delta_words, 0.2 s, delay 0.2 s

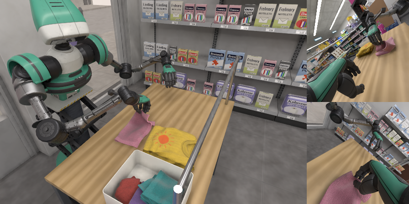R -80 580 800, 7 99 13, 44 -15 89, 0, tips 16 41 123, 21 56 125, 4 56 125, -13 52 122, -27 54 109. L 80 549 1031, 4 91 -41, -12 42 90, 32, tips 15 -23 124, 21 -70 125, 4 -71 125, -12 -72 121, -28 -73 109. Base. Camera 666, -1 55 84, 100 2 0

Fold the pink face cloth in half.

R right 12 down 18 away 23 tipnear 4 tipleft 2t500506498i500495498m500498499r500501500l500500500 L right 0t500500500i500500500m500500500r500500500l500500500 B500500500
